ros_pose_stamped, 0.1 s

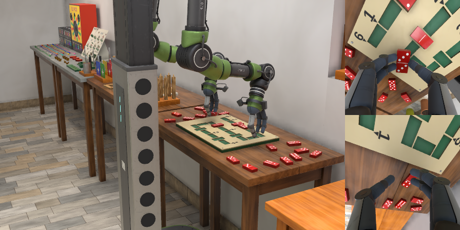R 329 -201 873, 11 2 -99, 84 53 10, 33, tips 0 -25 145, 12 24 146, -12 24 146. L 292 146 869, 5 1 -100, -76 -65 -5, 23, tips 0 21 145, 12 -19 147, -12 -19 147. Base. Camera -585 -1649 1452, 34 90 -29, 93 -36 -2
right_pose: {position: {x: 0.3294, y: -0.2006, z: 0.8726}, orientation: {x: 0.483, y: 0.874, z: 0.034, w: 0.045}}
right_gripper: {position: 0.0326}
right_thumb: {thumb_x: 0.0000, thumb_y: -0.0254, thumb_z: 0.1451}
right_index: {index_x: 0.0115, index_y: 0.0242, index_z: 0.1463}
right_middle: {middle_x: -0.0115, middle_y: 0.0244, middle_z: 0.1465}
left_pose: {position: {x: 0.2916, y: 0.1463, z: 0.8693}, orientation: {x: -0.909, y: 0.416, z: -0.021, w: 0.016}}
left_gripper: {position: 0.0226}
left_thumb: {thumb_x: 0.0000, thumb_y: 0.0206, thumb_z: 0.1450}
left_index: {index_x: 0.0115, index_y: -0.0191, index_z: 0.1467}
left_middle: {middle_x: -0.0115, middle_y: -0.0191, middle_z: 0.1465}
base: {forward: 0.0000, left: 0.0000, turn_left: 0.000}

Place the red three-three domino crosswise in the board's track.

right_pose: {position: {x: 0.3394, y: -0.2758, z: 0.8726}, orientation: {x: 0.606, y: 0.793, z: 0.028, w: 0.064}}
right_gripper: {position: 0.0327}
right_thumb: {thumb_x: 0.0000, thumb_y: -0.0252, thumb_z: 0.1451}
right_index: {index_x: 0.0115, index_y: 0.0242, index_z: 0.1462}
right_middle: {middle_x: -0.0115, middle_y: 0.0241, middle_z: 0.1464}
left_pose: {position: {x: 0.2976, y: 0.0628, z: 0.8674}, orientation: {x: -0.971, y: 0.237, z: -0.001, w: 0.000}}
left_gripper: {position: 0.0078}
left_thumb: {thumb_x: 0.0000, thumb_y: 0.0136, thumb_z: 0.1430}
left_index: {index_x: 0.0115, index_y: -0.0122, index_z: 0.1447}
left_middle: {middle_x: -0.0115, middle_y: -0.0122, middle_z: 0.1445}
base: {forward: -0.0001, left: 0.0000, turn_left: 0.000}
